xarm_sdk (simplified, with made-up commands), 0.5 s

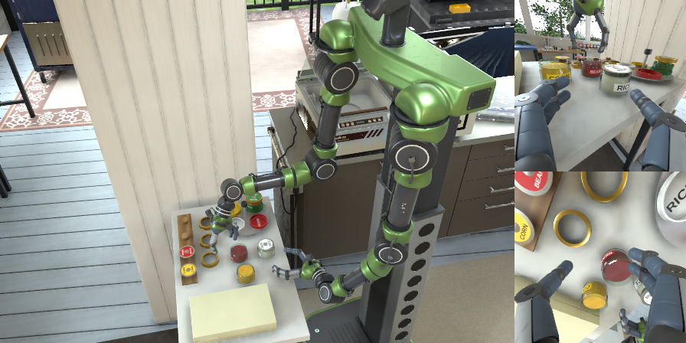R 523 -214 947, -1 0 -100, -87 -50 1, 80, tips 0 -49 146, 12 48 146, -12 48 147. L 334 -92 899, 71 -71 -1, -71 -71 0, 87, tips 0 53 146, 12 -51 147, -12 -51 147. Base. Camera 764 1060 2336, -23 -74 -63, -94 33 -5
right.set_servo_cartesian([523.1, -213.6, 947.2, 179.7, 0.0, -60.0])
right.set_gripper_position(538)
right.move_thumb(0.0, -49.1, 145.6)
right.move_index(11.5, 47.9, 146.4)
right.move_middle(-11.5, 47.7, 146.7)
left.set_servo_cartesian([334.2, -92.0, 898.5, -154.3, -89.5, -70.8])
left.set_gripper_position(590)
left.move_thumb(0.0, 53.2, 145.6)
left.move_index(11.5, -51.4, 146.8)
left.move_middle(-11.5, -51.4, 147.1)
base.move(0.0, 0.0, 0.0)

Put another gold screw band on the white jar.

right.set_servo_cartesian([586.1, -230.3, 925.0, 180.0, -0.3, -55.1])
right.set_gripper_position(539)
right.move_thumb(0.0, -49.5, 145.6)
right.move_index(11.5, 48.2, 146.4)
right.move_middle(-11.5, 47.4, 146.6)
left.set_servo_cartesian([334.1, -91.9, 898.6, -149.0, -89.6, -76.1])
left.set_gripper_position(592)
left.move_thumb(0.0, 53.1, 145.7)
left.move_index(11.5, -52.3, 146.8)
left.move_middle(-11.5, -51.7, 147.1)
